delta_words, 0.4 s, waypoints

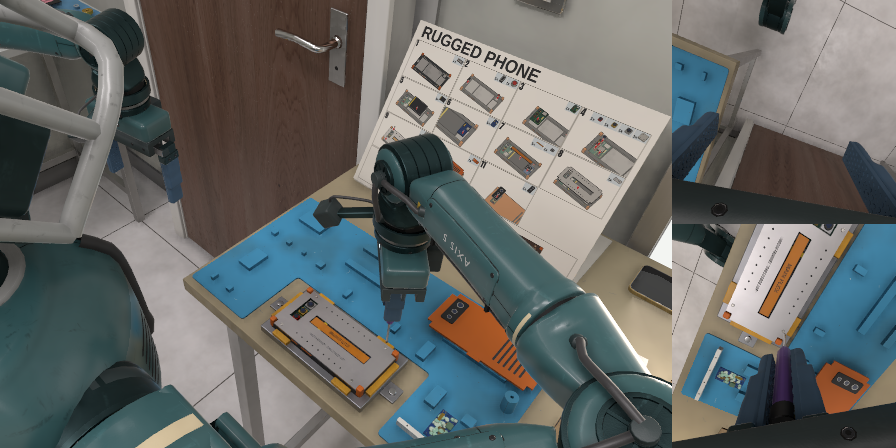R 86 539 439, 0 100 0, 0 0 100, 14. L -262 513 644, -1 100 1, -84 -1 54, 110. Base. Camera 1495, 2 68 73, 100 -3 0

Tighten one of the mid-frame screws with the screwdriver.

R down 1 ccw 46 close 14 L right 0 B500500500
